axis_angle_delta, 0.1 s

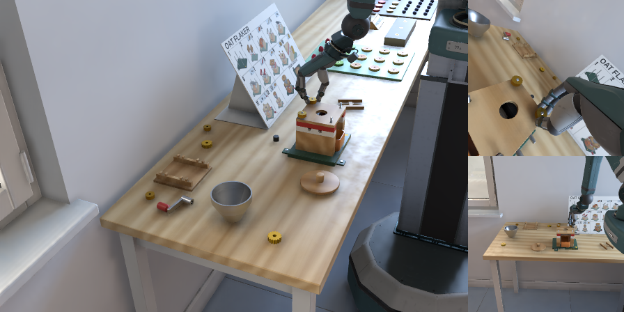R 268 -386 132, 8 4 -100, 33 -95 -1, 14, tips 12 28 123, 23 58 126, 5 57 124. Base. Camera 1603 63 849, -74 -40 -54, -45 89 -5

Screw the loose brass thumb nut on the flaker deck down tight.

position: -0.4 0.1 -0.3; rotation: 0.21 -0.52 -0.82 7.9; gripper: 0.1; thumb: 1.0 3.9 -1.9; index: -0.4 -3.0 -1.6; middle: 0.0 -1.2 -0.5
base: 0.0 0.0 0.0
